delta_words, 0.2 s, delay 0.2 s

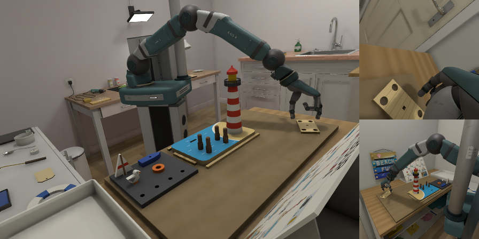R 427 315 762, -5 99 -11, 94 1 -33, 43, tips 15 7 125, 15 87 126, 6 43 74. Base. Camera 1239, -4 34 94, 99 12 0

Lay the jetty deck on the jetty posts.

R right 5 near 4 tipaway 0 close 1t500500500i500499500m500500500 B500500500
